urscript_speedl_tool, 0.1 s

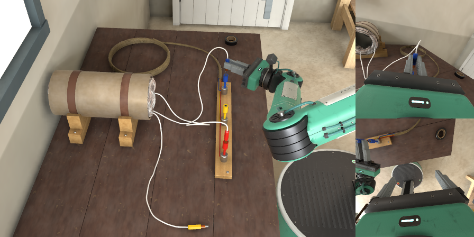R 288 706 1216, 1 100 0, 9 0 100, 110. L 160 824 1052, -84 0 54, 54 1 84, 11. Base. Camera 968, -1 72 70, 100 1 0

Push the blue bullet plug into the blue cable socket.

speedl(in_tool([0.000, 0.000, 0.000, 0.00, 0.00, 0.00]), a=5) # right
rq_move(0) # right
speedl(in_tool([-0.025, -0.005, -0.005, 0.00, 0.00, 0.00]), a=5) # left
rq_move(255) # left
set_base([0.000, 0.000, 0.00])
